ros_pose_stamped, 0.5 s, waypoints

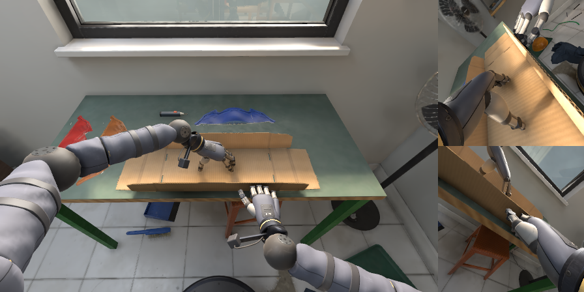R 391 -121 781, 33 0 -94, 94 0 33, 0, tips 65 95 80, 23 81 105, 5 80 111, -13 78 105, -32 69 91. L 538 11 795, 2 -3 -100, -2 100 -3, 96, tips 14 11 123, 21 -106 124, 0 -108 125, -13 -107 122, -28 -104 102. Base. Head 0 50. Camera 122 0 1421, 64 0 -76, 0 -100 0
right_pose: {position: {x: 0.3905, y: -0.1209, z: 0.7806}, orientation: {x: 0.697, y: 0.697, z: 0.121, w: 0.118}}
right_gripper: {position: 0.0000}
right_thumb: {thumb_x: 0.0647, thumb_y: 0.0952, thumb_z: 0.0797}
right_index: {index_x: 0.0235, index_y: 0.0808, index_z: 0.1049}
right_middle: {middle_x: 0.0048, middle_y: 0.0803, middle_z: 0.1114}
right_ring: {ring_x: -0.0127, ring_y: 0.0778, ring_z: 0.1055}
right_little: {little_x: -0.0319, little_y: 0.0685, little_z: 0.0911}
left_pose: {position: {x: 0.5385, y: 0.0110, z: 0.7945}, orientation: {x: -0.010, y: 1.000, z: -0.013, w: 0.012}}
left_gripper: {position: 0.0960}
left_thumb: {thumb_x: 0.0139, thumb_y: 0.0114, thumb_z: 0.1227}
left_index: {index_x: 0.0210, index_y: -0.1058, index_z: 0.1242}
left_middle: {middle_x: -0.0003, middle_y: -0.1080, middle_z: 0.1247}
left_ring: {ring_x: -0.0129, ring_y: -0.1068, ring_z: 0.1216}
left_little: {little_x: -0.0284, little_y: -0.1041, little_z: 0.1024}
base: {forward: 0.0000, left: 0.0000, turn_left: 0.000}
head: {pan: -0.002, tilt: 0.874}

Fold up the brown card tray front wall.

right_pose: {position: {x: 0.4501, y: -0.1211, z: 0.7936}, orientation: {x: 0.695, y: 0.698, z: 0.122, w: 0.121}}
right_thumb: {thumb_x: 0.0648, thumb_y: 0.0961, thumb_z: 0.0798}
right_index: {index_x: 0.0237, index_y: 0.0804, index_z: 0.1051}
right_middle: {middle_x: 0.0058, middle_y: 0.0908, middle_z: 0.1112}
right_ring: {ring_x: -0.0127, ring_y: 0.0779, ring_z: 0.1055}
right_little: {little_x: -0.0320, little_y: 0.0686, little_z: 0.0912}
left_pose: {position: {x: 0.5313, y: 0.0123, z: 0.7735}, orientation: {x: -0.004, y: 1.000, z: 0.000, w: -0.002}}
left_gripper: {position: 0.0896}
left_thumb: {thumb_x: 0.0183, thumb_y: 0.0081, thumb_z: 0.1235}
left_index: {index_x: 0.0211, index_y: -0.1056, index_z: 0.1242}
left_middle: {middle_x: 0.0044, middle_y: -0.1080, middle_z: 0.1268}
left_ring: {ring_x: -0.0126, ring_y: -0.1069, ring_z: 0.1215}
left_little: {little_x: -0.0282, little_y: -0.1044, little_z: 0.1022}
base: {forward: 0.0000, left: 0.0000, turn_left: 0.001}
